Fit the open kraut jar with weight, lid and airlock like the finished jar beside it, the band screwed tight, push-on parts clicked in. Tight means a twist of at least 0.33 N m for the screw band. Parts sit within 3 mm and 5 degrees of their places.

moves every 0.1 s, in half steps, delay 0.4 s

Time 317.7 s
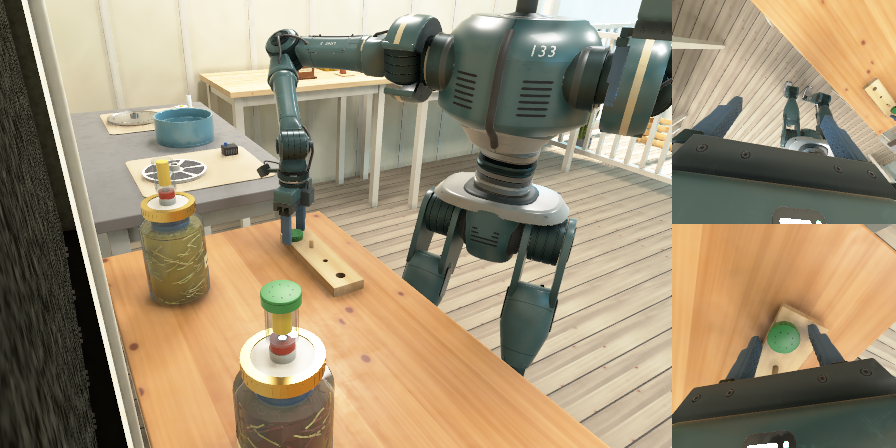C527 R477636502500600500533500594054e468542565 L603535406499600499414500552110e675488427

hold
hold
hold
R500490500
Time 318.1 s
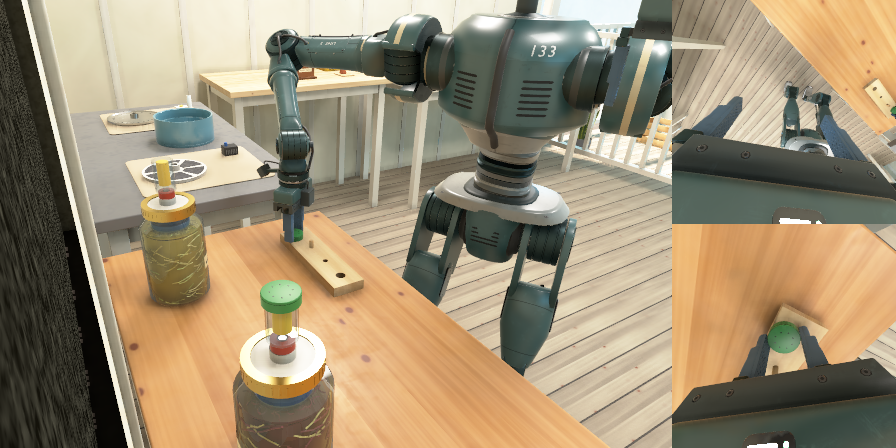C527 R477636502500600500533500594042e468542565 L603535406499600499414500552110e675488427

R498476498
R490456492
R482438484
R471424474
R461414466
R456412461
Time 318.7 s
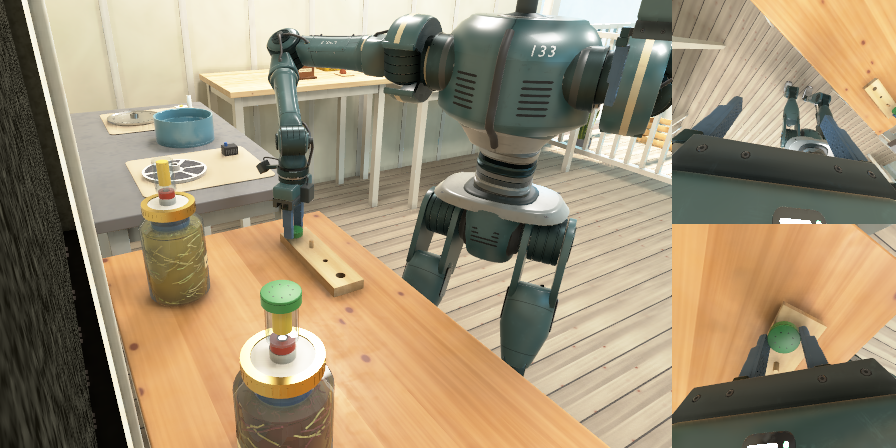C527 R476629501500600500533500594042e469541567 L603535406499600499414500552110e675488427

R458414458
R455412457
R455412457
R453412457
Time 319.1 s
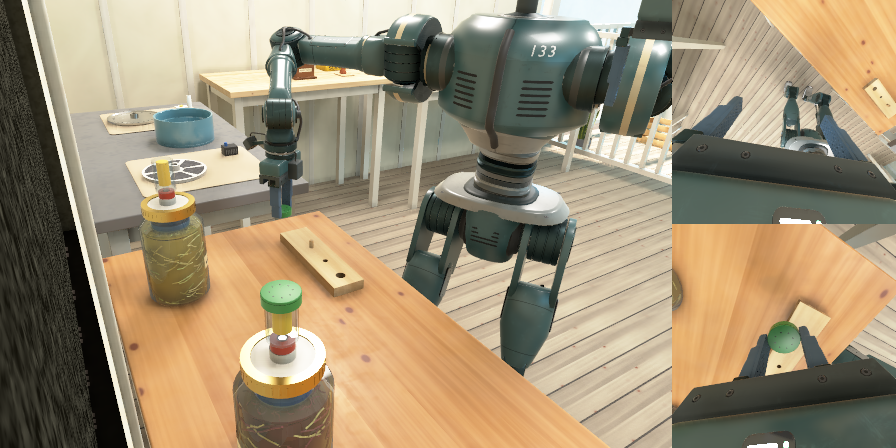C527 R469614495500600500533500594042e469540567 L603535406499600499414500552110e675488427

R453414455
R453418455
R453418455e484478446
R450420452e485470442
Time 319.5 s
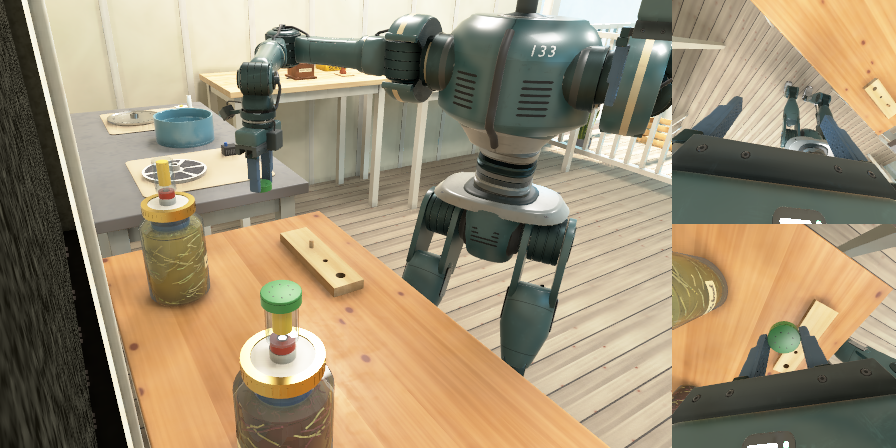C527 R458593485500600500533500594042e465539560 L603535406499600499414500552110e675488427

R445422449e485470436
R440432444
R437446441
R429468434
